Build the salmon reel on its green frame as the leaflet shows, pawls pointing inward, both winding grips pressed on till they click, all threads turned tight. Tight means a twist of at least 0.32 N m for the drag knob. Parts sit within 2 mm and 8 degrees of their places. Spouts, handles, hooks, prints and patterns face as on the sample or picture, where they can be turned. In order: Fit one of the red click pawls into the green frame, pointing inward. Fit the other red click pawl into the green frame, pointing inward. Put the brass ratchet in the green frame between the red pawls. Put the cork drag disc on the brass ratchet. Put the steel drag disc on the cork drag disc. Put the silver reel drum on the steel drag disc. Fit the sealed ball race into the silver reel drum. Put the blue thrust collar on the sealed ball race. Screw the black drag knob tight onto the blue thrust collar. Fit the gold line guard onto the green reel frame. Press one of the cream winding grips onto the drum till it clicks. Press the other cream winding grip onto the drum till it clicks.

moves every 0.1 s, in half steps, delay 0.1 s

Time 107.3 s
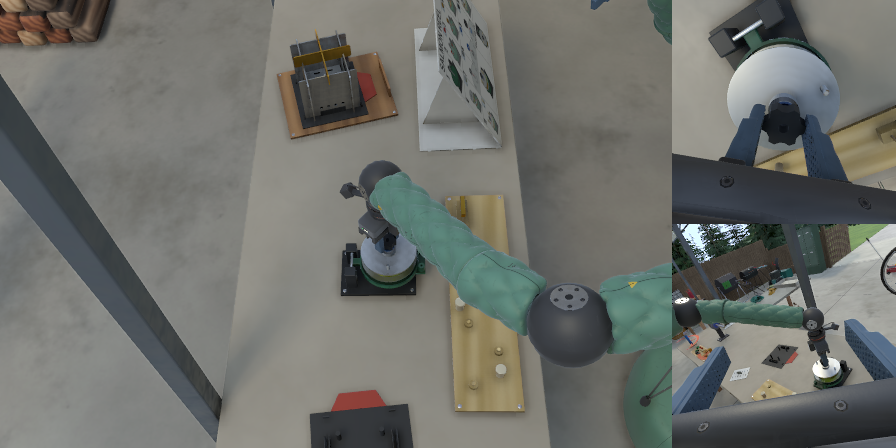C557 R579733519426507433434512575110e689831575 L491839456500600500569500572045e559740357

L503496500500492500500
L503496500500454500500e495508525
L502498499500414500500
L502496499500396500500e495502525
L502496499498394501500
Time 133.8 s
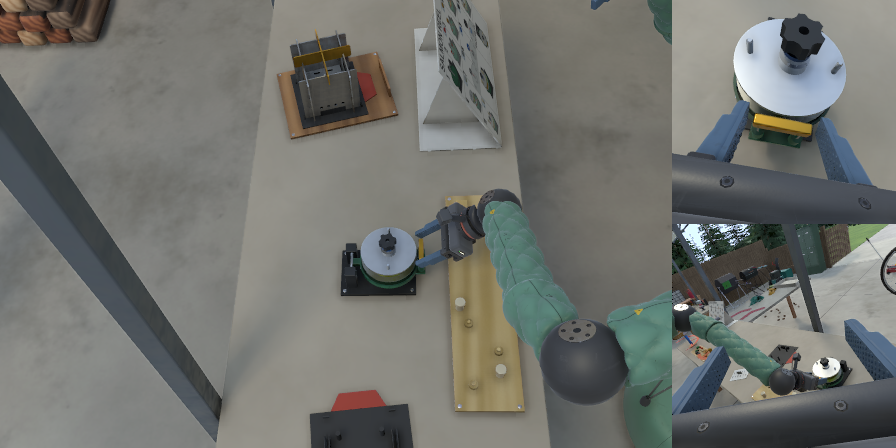C557 R579733519426507434434512575110e689831576 L508847455426567503504500600065e562745345

L533484480500502500500e504496486
L542492462e510502468
L547500444500504497500e515498453
L550512432499508496500
L549518425499508496500
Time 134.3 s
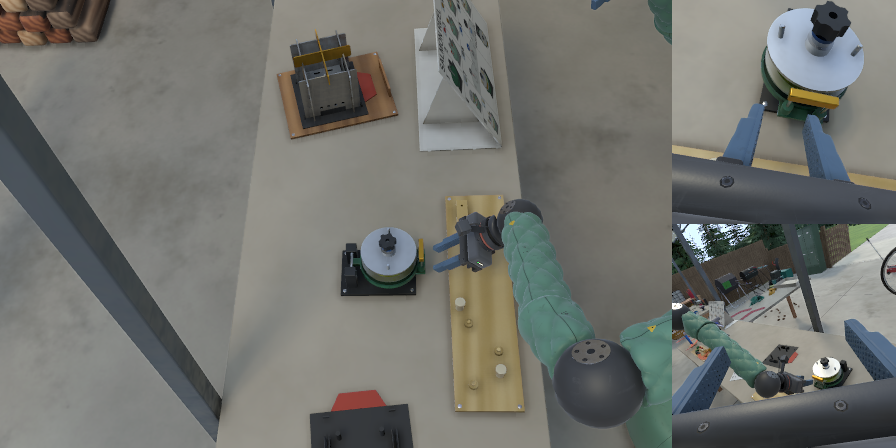C557 R579733519426507433434512575110e689831575 L518845446427568505507500600039e565742336

L547524429500508494500
L534530448
L521534466
L512530487
L504522499
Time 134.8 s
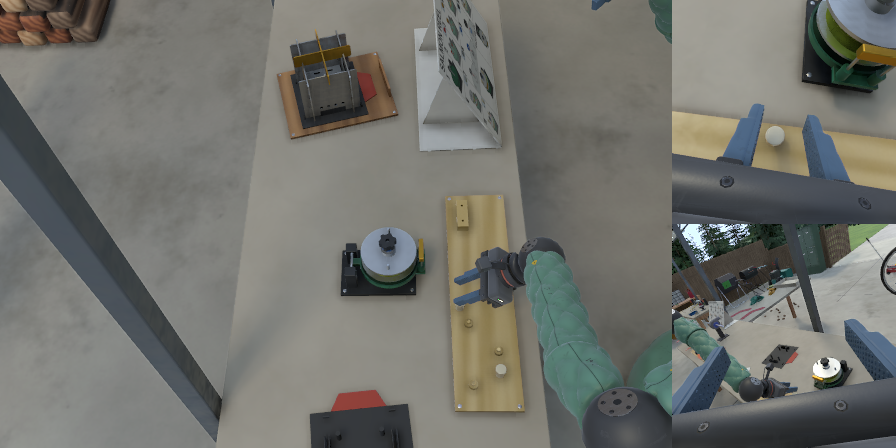C557 R579732519426507434434512575110e689831575 L527854431429570508511499599039e571745321

L501510502
hold
hold
hold
L503506500e491502518
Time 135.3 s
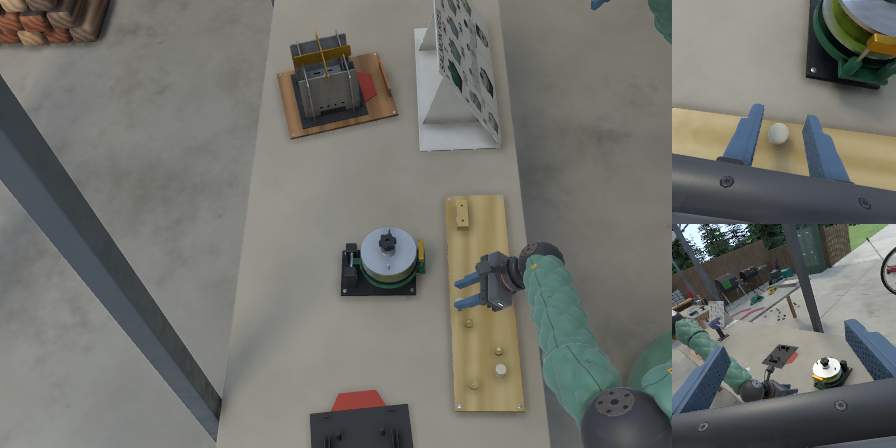C557 R579733519426507433434512575110e689831575 L527856431429570508511499599039e572747321

L504518502
L504524502
L503524500
L501518502
L504514502
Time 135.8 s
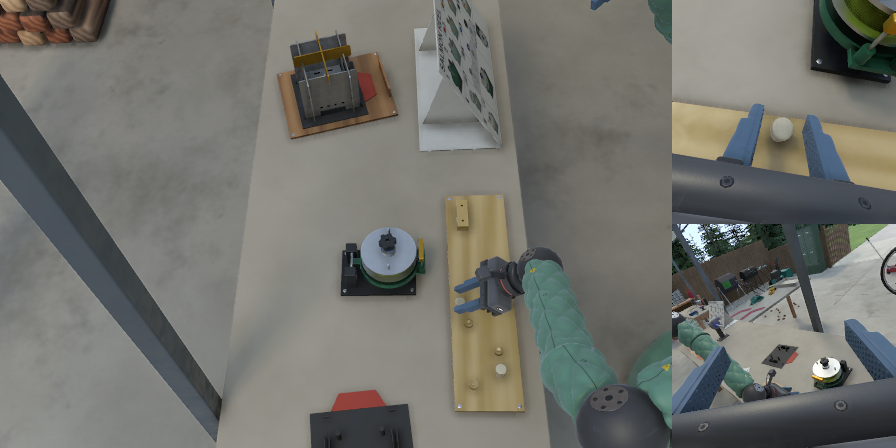C557 R579733519426507433434512575110e689831575 L527862431429570508511500599039e571749323

L504508502
L503504500
hold
hold
L501496502500502500472
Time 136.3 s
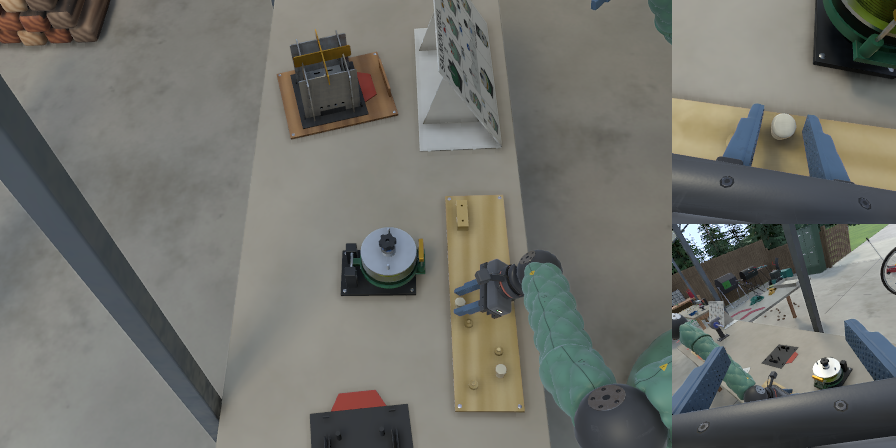C557 R579733519426507433434512575110e689831575 L527864431429570508511500599039e571751324

hold
L503496500
hold
L503494500
L501484502
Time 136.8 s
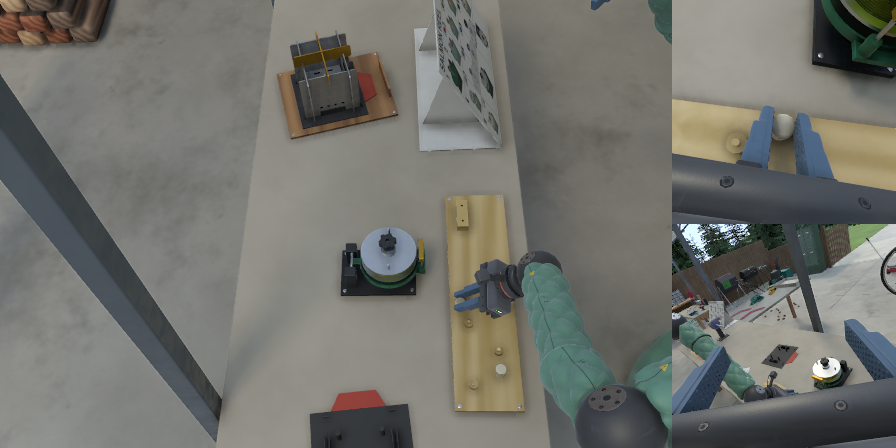C557 R579733519426507433434512575110e689831575 L527864431429570509512499599020e571751324

L500472503
L488458505
L474448509
L455440517500502500500e489466517
L441440523498506501500e485460523
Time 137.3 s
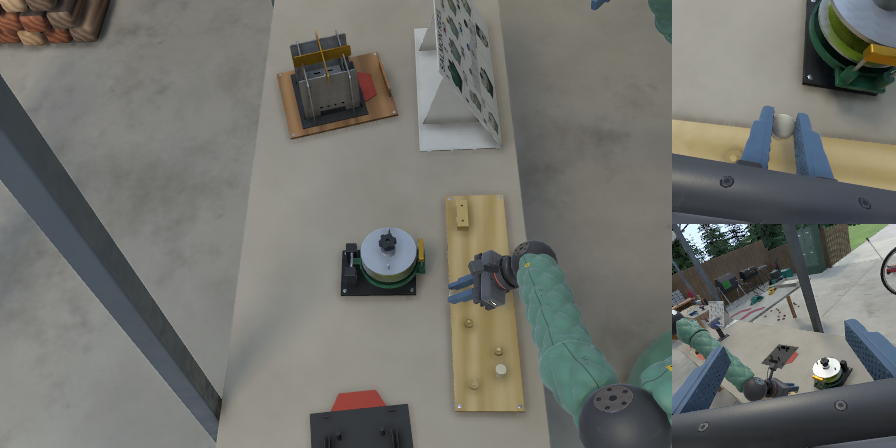C557 R579732519426507433434512575110e689831575 L522854432429570509512499599020e571746322

L433438525498506501500
L433438525500506500500
L430438525500506500500
L428438526500506500500
L431440527500506500500e484468537
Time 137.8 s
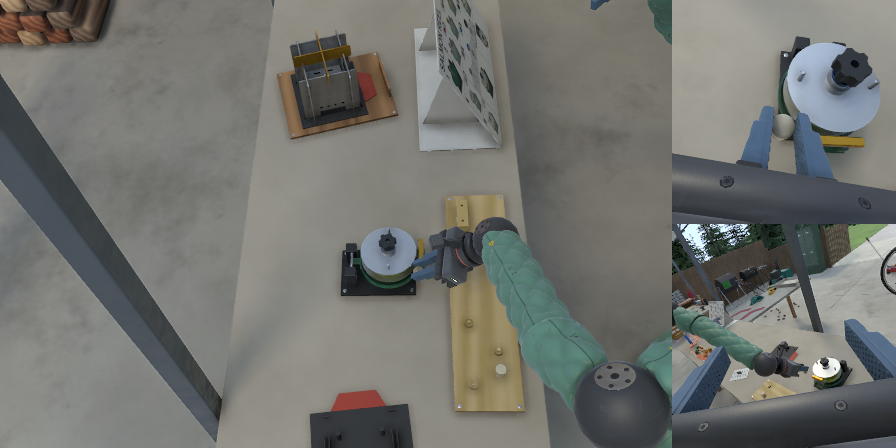C557 R579733519426507433434512575110e689831575 L503839439430570513518500598020e569736326

L434444524500506500500e484468540
L443454522
L456472516500502500500
L478492508
L497508503
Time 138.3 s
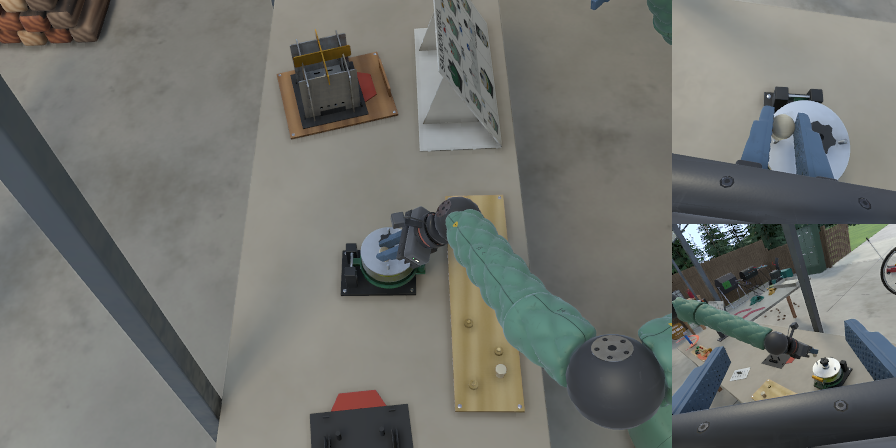C557 R579733519426507433434512575110e688832576 L487828445431571515522500598020e566728332

L503510500
hold
hold
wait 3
L506500500
L507504499
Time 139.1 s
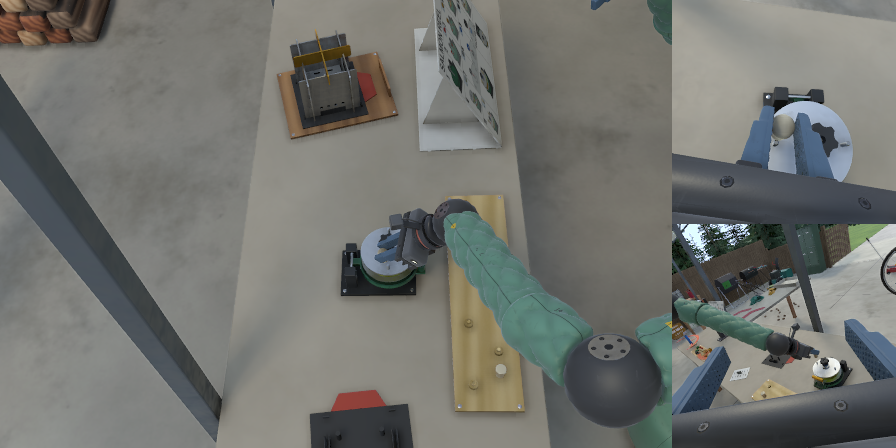C557 R579733519426507433434512575110e688832576 L486830445431571515522500598020e566729333

L510508499
L508508501
L508506501
L508506501
L507506499
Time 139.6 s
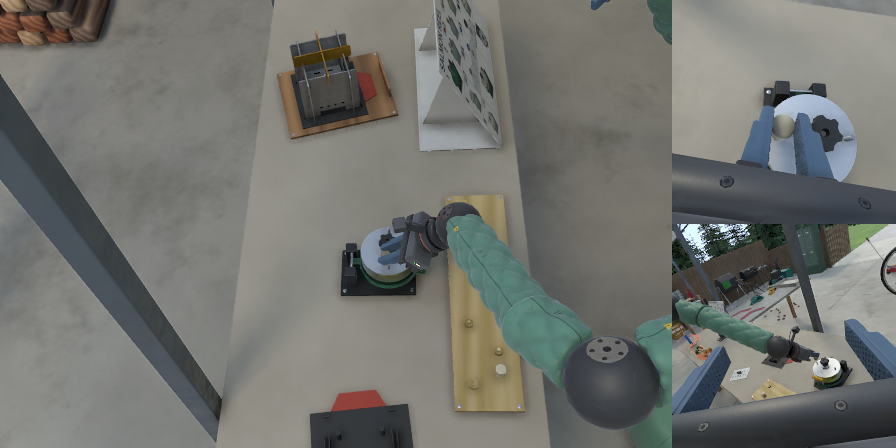C557 R579733519426507433434512575110e688832576 L488833445431571515522500598020e566731333

L506506500
L506506500
L503508500
L503508500
L503508500
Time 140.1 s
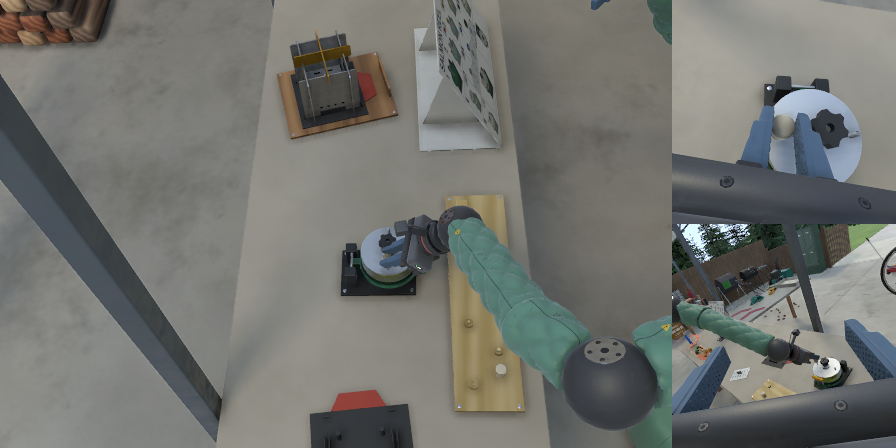C557 R579733519426507433434512575110e688832576 L489836444431571515522500598020e566733333

L503508500
L503510500
L503508500
L503506500
L503504500
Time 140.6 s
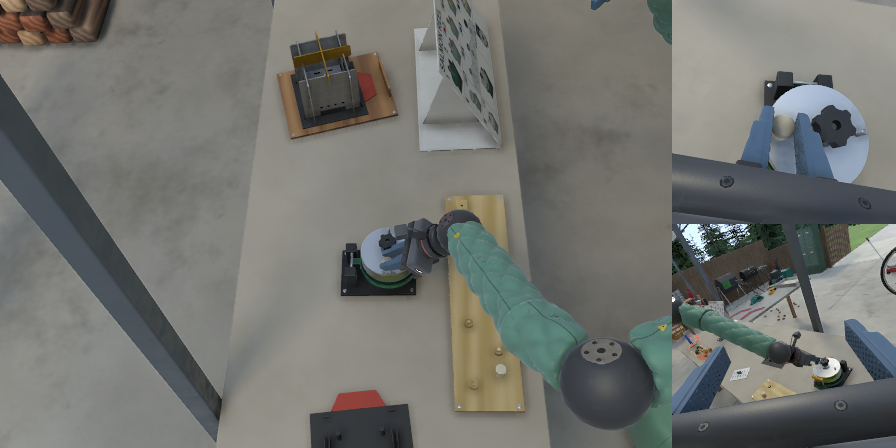C557 R579733519426507433434512575110e688832576 L489839445431571516522500598020e565735334

L503506500
L503506500
L503508500
L503512500
L503516500
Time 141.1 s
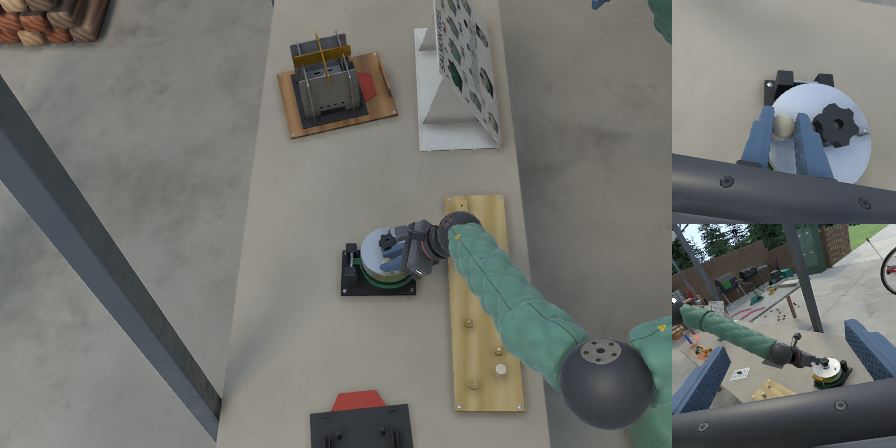C557 R580732519426507433434512575110e689832576 L489840445430570516522500598020e565736334

L500520500
L500520500
hold
hold
L502510499
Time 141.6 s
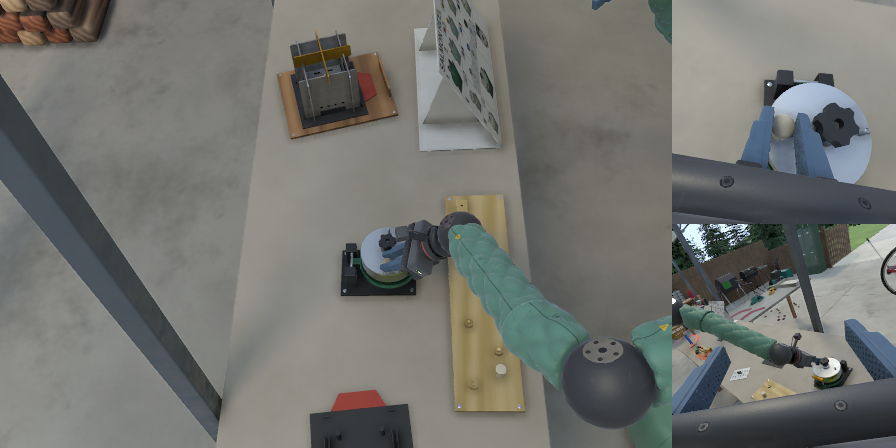C557 R580733519426507433434512575110e688832575 L489841445430570516521500598020e565736335

L504502499499502498510
L504500499499500498506e494498515
L504500499500500500500e494498515
hold
R508496501 L507492499
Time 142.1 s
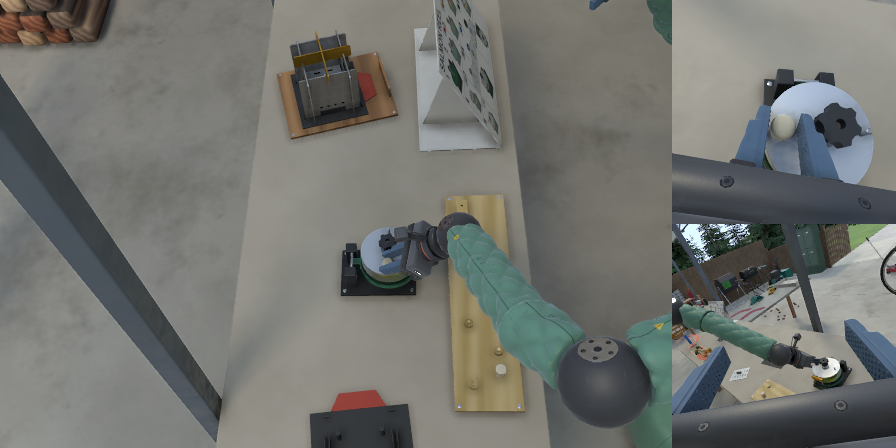C557 R579733519426507433434512575110e689831575 L488841445431570516522500598026e565735335

L516484497
L526480491500500500512
L540484476
L555490459500498500500
L568502441500494500500
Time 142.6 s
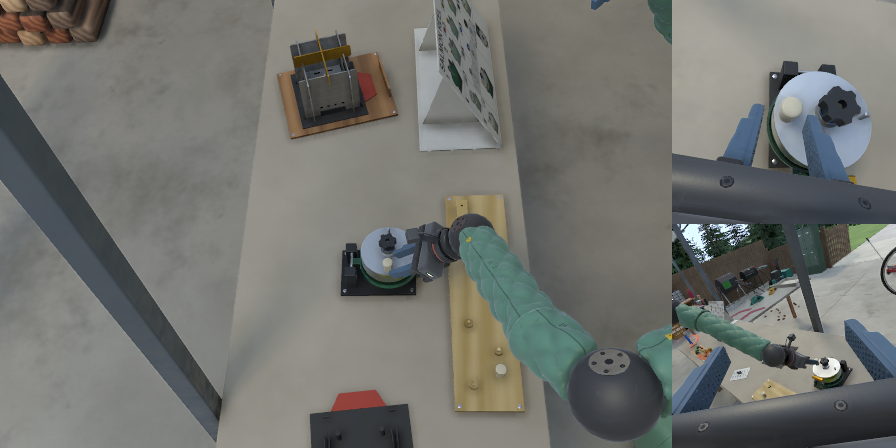C557 R579733519426507433434512575110e689831575 L495838441430570516522500598038e567734330

L574512430499492498500
L576518428499494498500e527512448
L577522424500494500500e532514445
L577522424500492500500e539532438
L577522424499492498500e549546430
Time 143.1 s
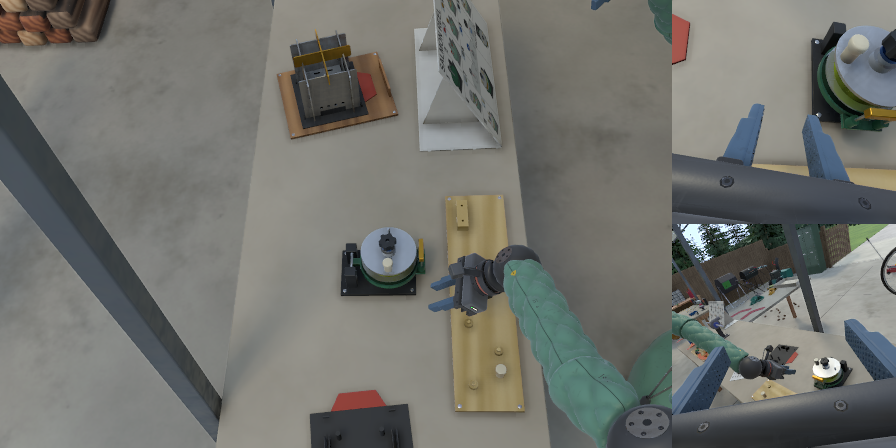C557 R579732519426507433434512575110e689831575 L515843421430570511516500599038e576736312

L576520426499494498500e548534436
L574520427500494500500e543514445
L574520427500494500500
L574522430499492498500
L565520437
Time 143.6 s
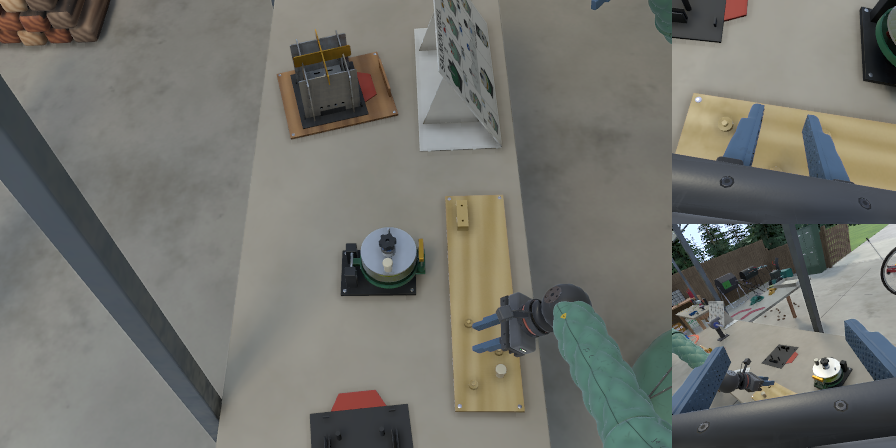C557 R579733519426507433434512575110e689831575 L535849400430571507509500600038e591743292

L553522451500496500500
L529522473e517520486
L511522491e501522502
L502514499e495516507
L501502502
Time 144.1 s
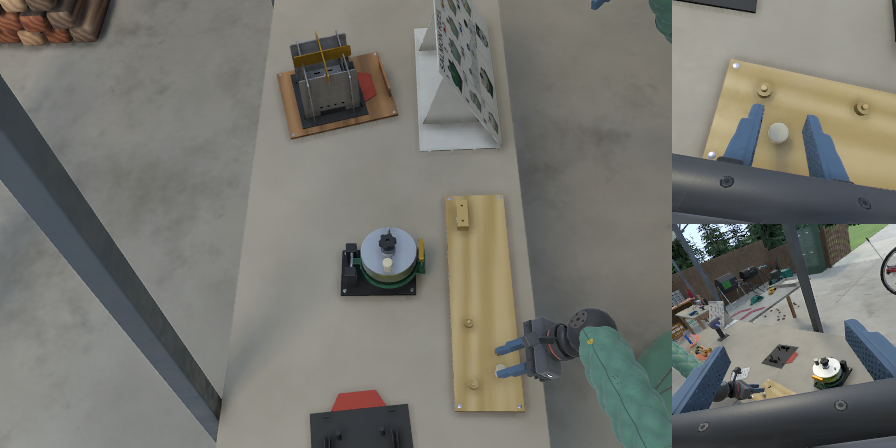C557 R579733519426507434434512575110e689831575 L544856391430571505507500600038e599748284

hold
hold
hold
hold
L501508502
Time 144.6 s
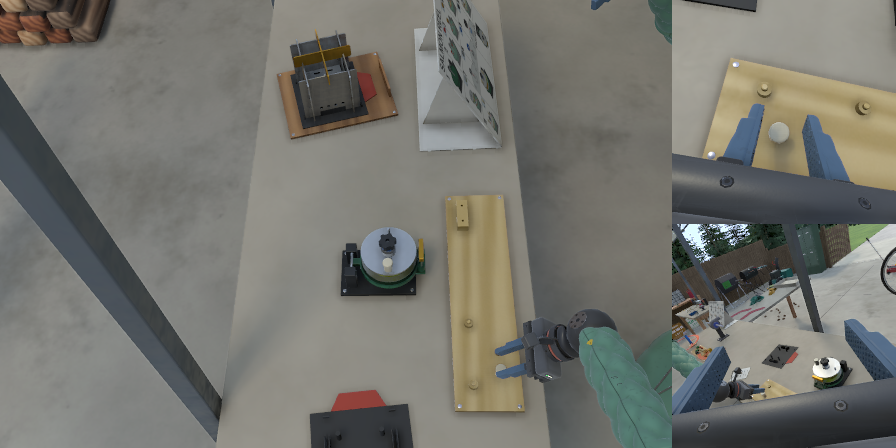C557 R579733519426507433434512575110e689831575 L544856391430571505506500600038e600748284

L503518503
L504524502
L504522502
L504520502
L503516500
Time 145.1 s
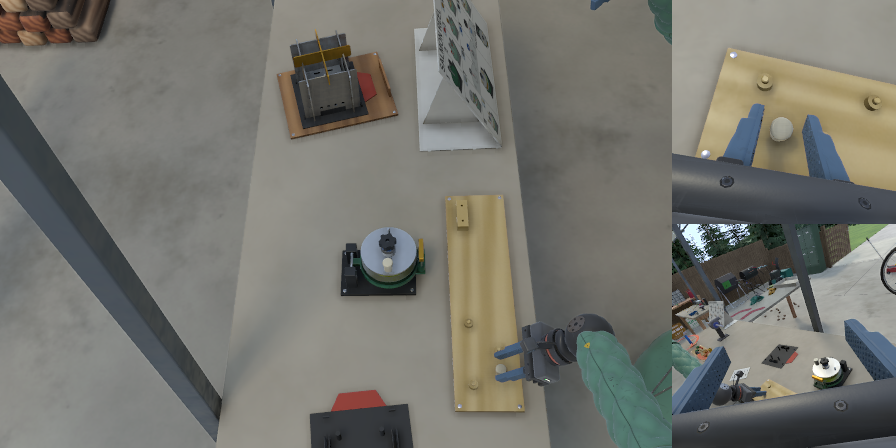C557 R579733519426507433434512575110e689831575 L544862391430571505506500600038e598751285

L503508500
hold
hold
L501498502500500500472
hold
hold
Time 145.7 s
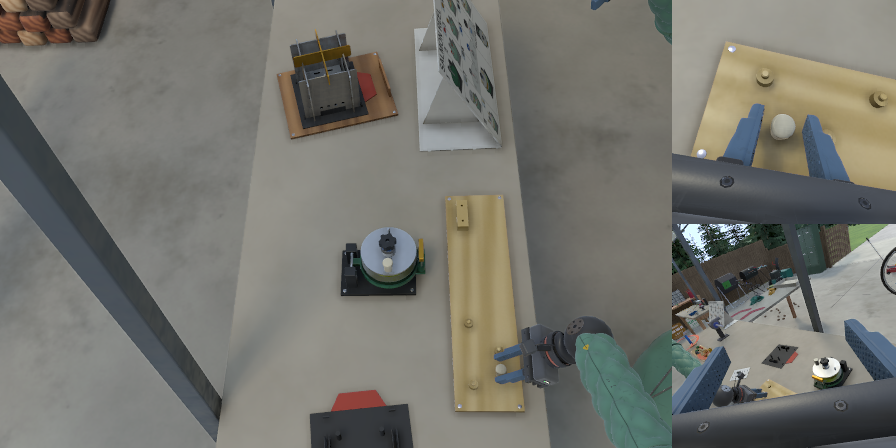C557 R579733519426507433434512575110e689831575 L544864391430571505507500600038e597752286

hold
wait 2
L503494500
L503482500
L500470506
L488458520
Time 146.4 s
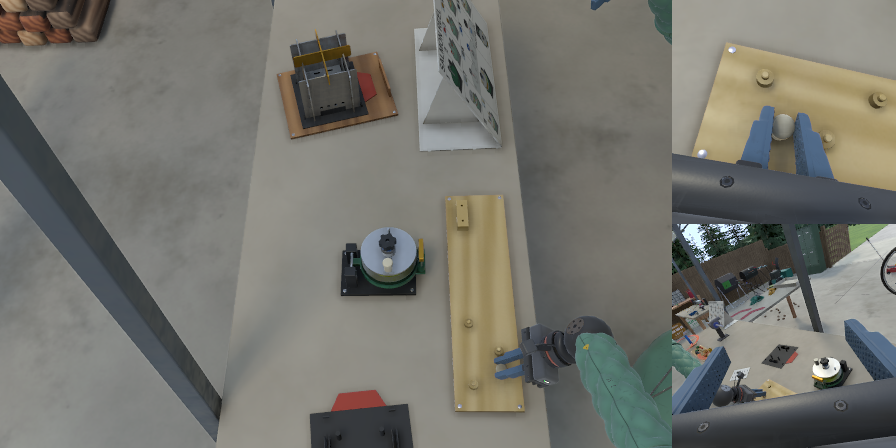C557 R579733519426507433434512575110e689831575 L544863391430571505507500600020e598751286

L475452539
L461454556e453486547
L451456570
L447458576
L444456579500498500500
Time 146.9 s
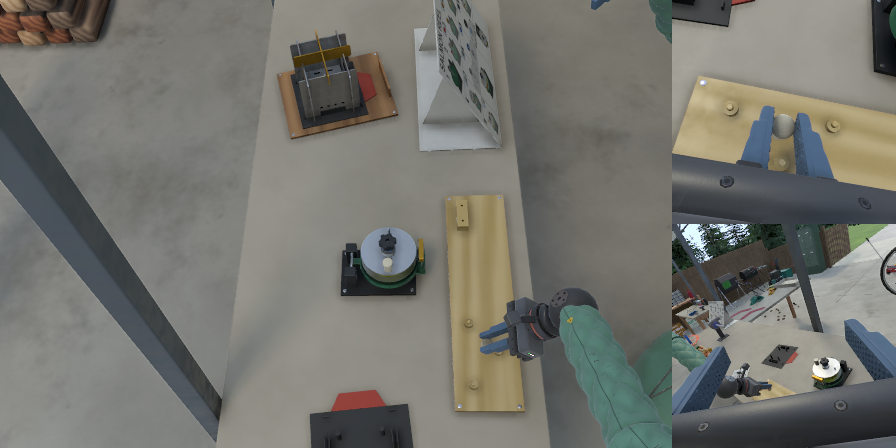C557 R579733519426507434434512575110e689831575 L535852403430572505506500600020e591748293

L445456578
L448458578
L448458578e446486579
L447458576
L445458578
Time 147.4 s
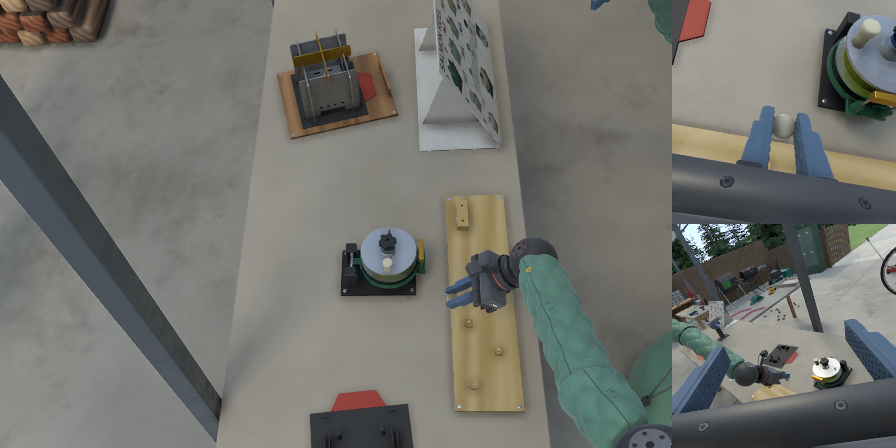C557 R579733519426507433434512575110e689831575 L520841424430572504505500600020e577745310

L445460578
L445458578
L445458578e460486589
L447458576
L446458579
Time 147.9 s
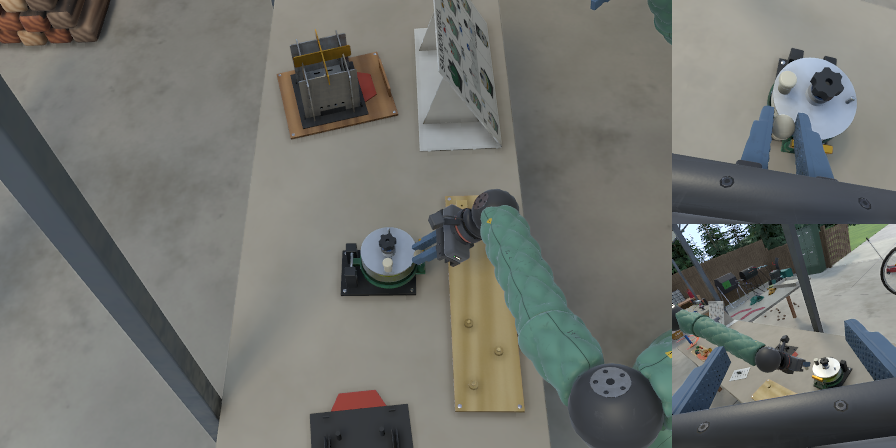C557 R579733519426507434434512575110e689831575 L503831445430572504505500600020e567741330

L446464579
L450474571498498501500
L461496556
L479522534501500502500
L493530514
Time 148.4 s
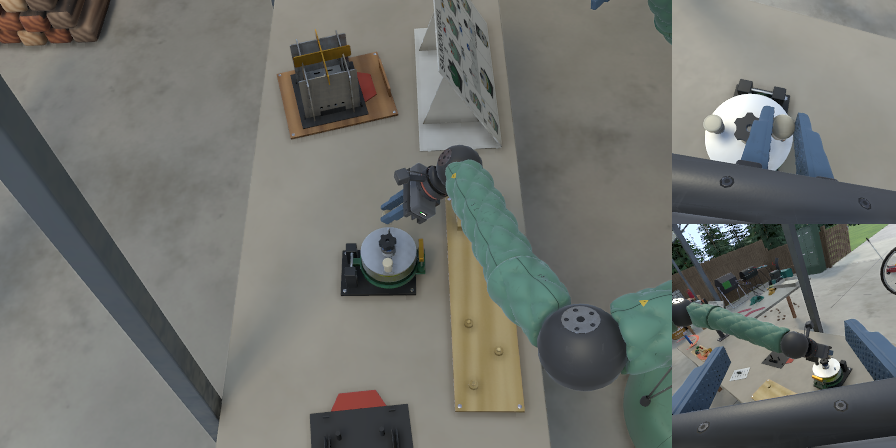C557 R579733519426507433434512575110e689831575 L489825465430572502504501600020e561739349

L500524500
L502510496
hold
L503498500
hold
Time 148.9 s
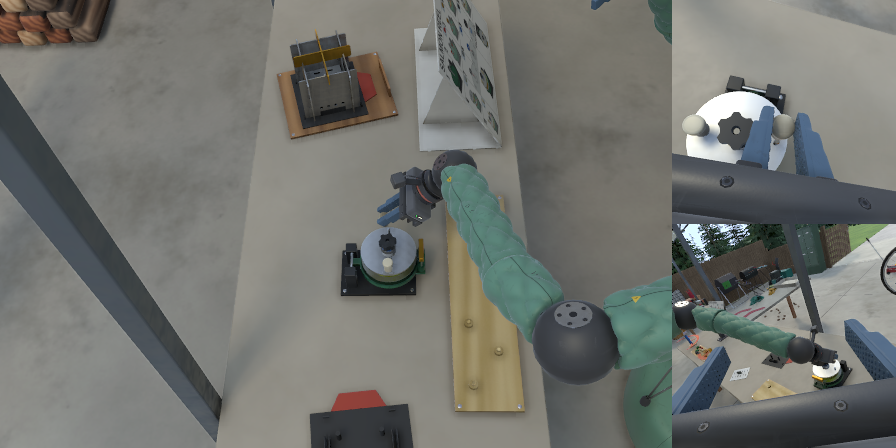C557 R579733519426507434434512575110e689831575 L488830467430571504505500600020e560743352

hold
hold
L504498499
L506502500
L508506501e495508522
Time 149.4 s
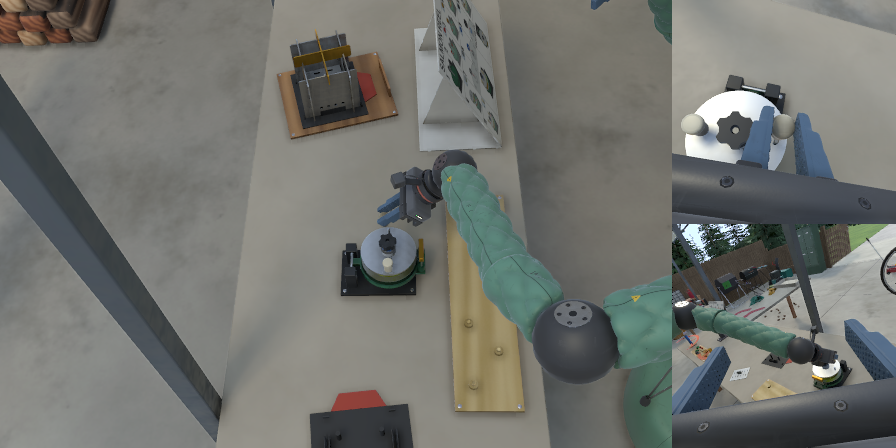C557 R579733519426507433434512575110e689831575 L488830467430571503505500600020e560743352

L508508501
L506508500
L506508500
L507508502
L508506501
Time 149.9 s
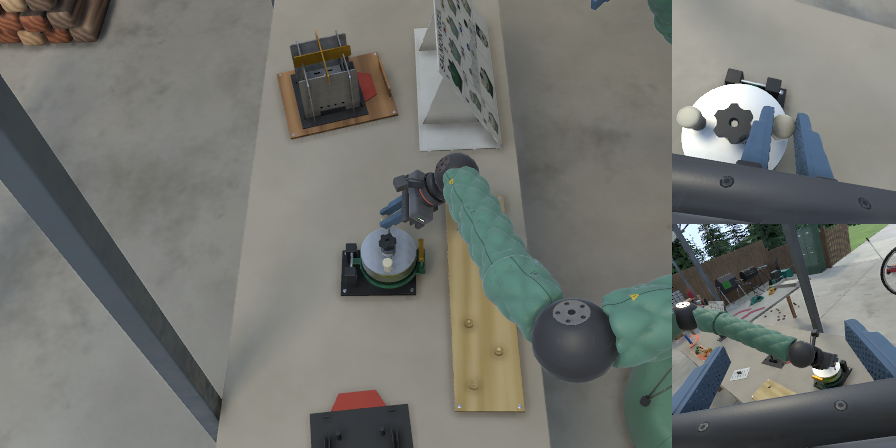C557 R579733519426507433434512575110e689831575 L489834467430571503505500600020e560744353

L504506499
L502508499
L503508500
L503506500
L502506499
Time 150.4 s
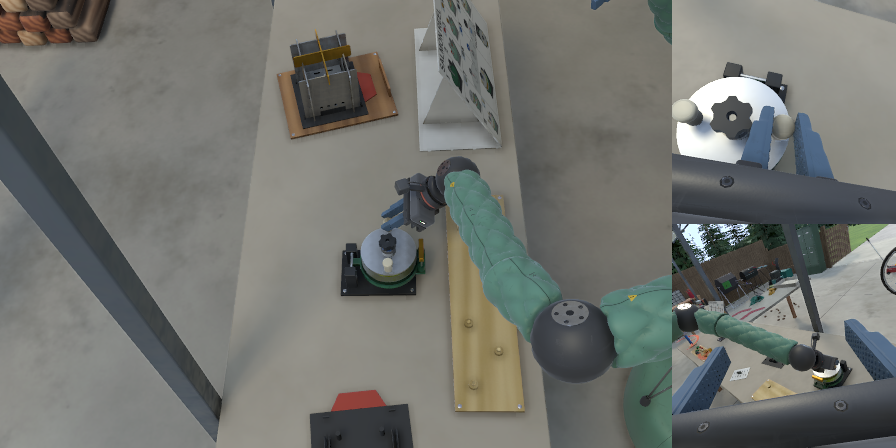C557 R579733519426507433434512575110e689831575 L490837468430571503505500600020e560745353

L502508499
L502510499
L503508500
L503506500
L502506499
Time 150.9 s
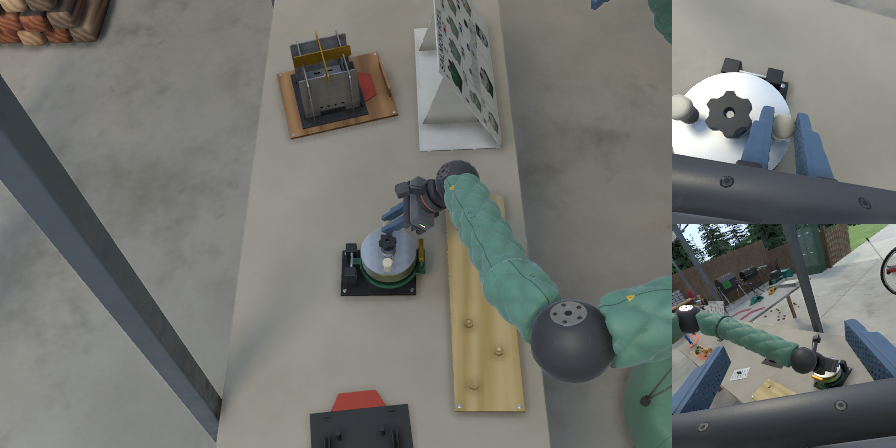C557 R579733519426507433434512575110e689831575 L490839468430571503505500600020e560747354

L502506499
L502506499
L502510499
L502514499
L500518500
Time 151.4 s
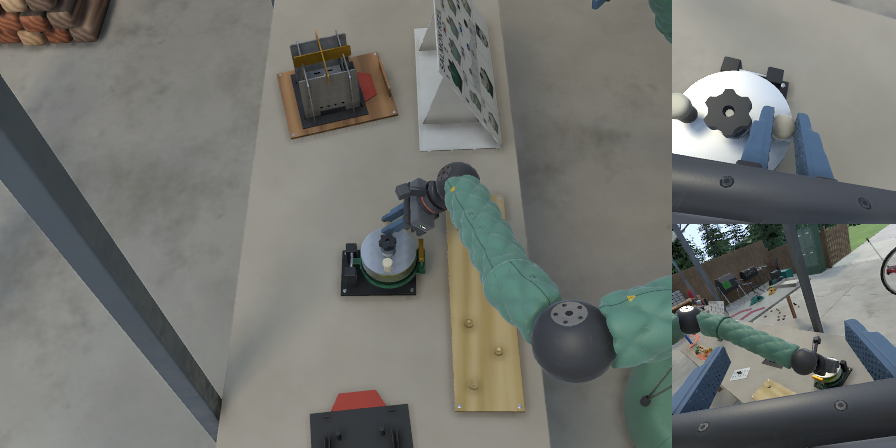C557 R580732519426507433434512575110e689831575 L489840468429571504505500600020e560748355

L499520498
hold
hold
L502510499
L503502500500500497510
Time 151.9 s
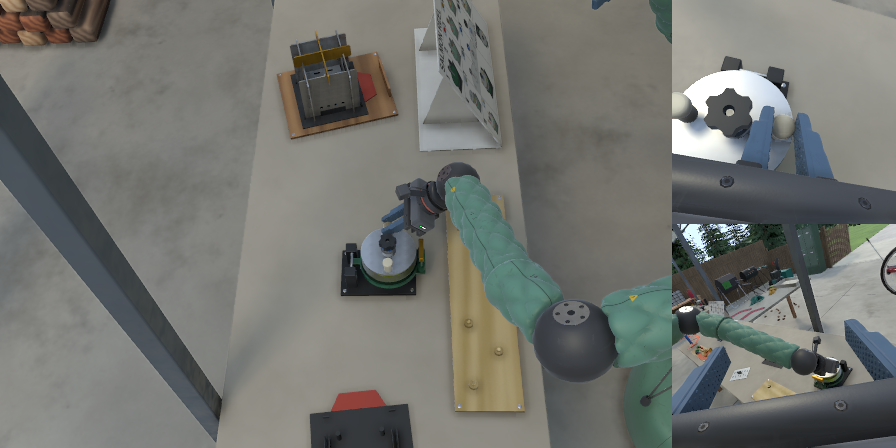C557 R580733519426507433434512575110e689831575 L490841467429571503504500600020e560749355

L504500499500500497506
hold
hold
hold
L504492499
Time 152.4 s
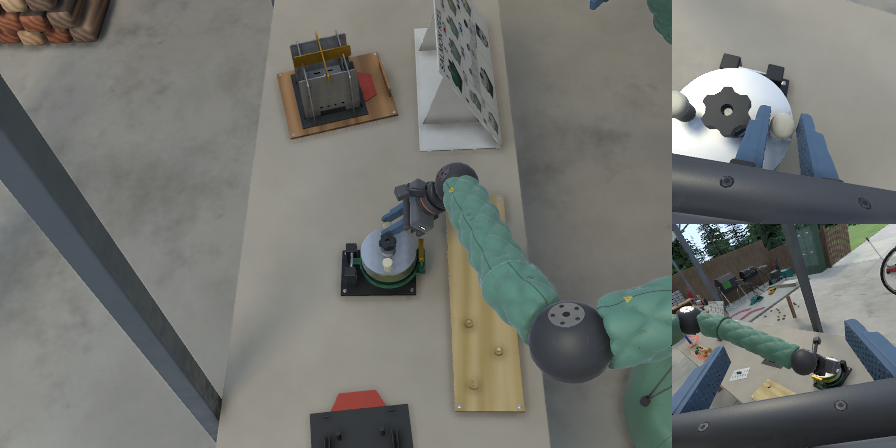C557 R579733519426507434434512575110e689831575 L490841468430572503505500600026e560749354

L502492499
L502484499
L502474499
L509460498e497478505
L518450493500500500540e499474496
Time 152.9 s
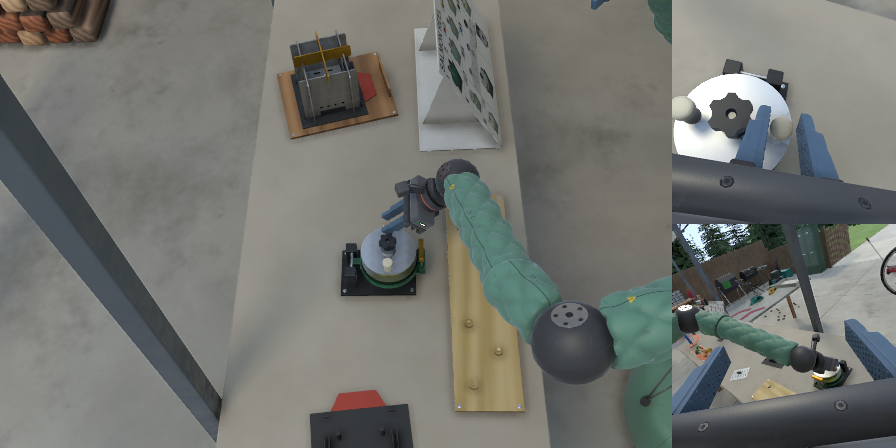C557 R579733519426507433434512575110e689831575 L490837467430572503504500600026e560747354

L534440487498500501540
L547438481498500501540
L550444479500500500540
L544458481502500499540
L532474486499500498539
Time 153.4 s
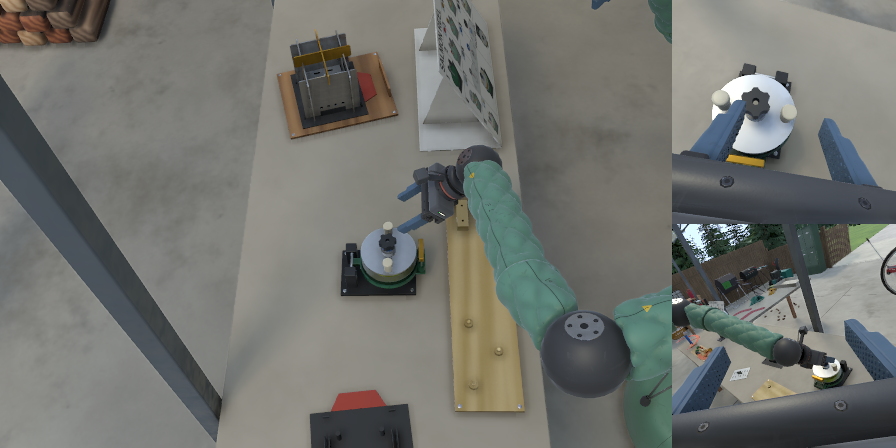C557 R580732519426507433434512575110e689831575 L500823463430571504505500600081e562739346

L520482493
L510490497
hold
hold
hold
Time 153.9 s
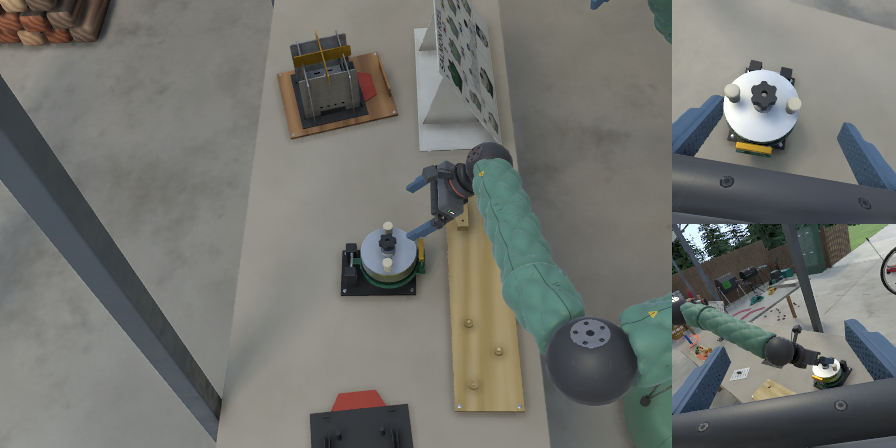C557 R579733519426507433434512575110e689831575 L503820462430572503505500600110e562737342

hold
hold
hold
hold
hold
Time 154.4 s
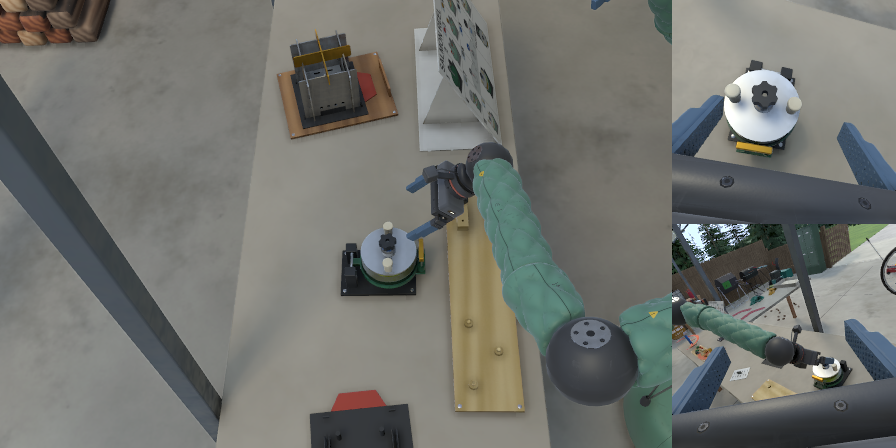C557 R579733519426507433434512575110e689831575 L503820461430572503505500600110e562737342

hold
hold
hold
hold
hold
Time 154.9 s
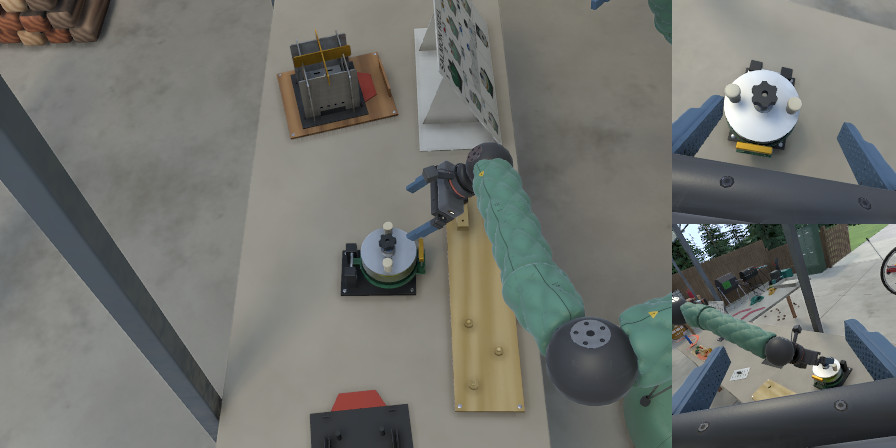C557 R579733519426507433434512575110e689831575 L503820461430572503505500600110e562737342

done
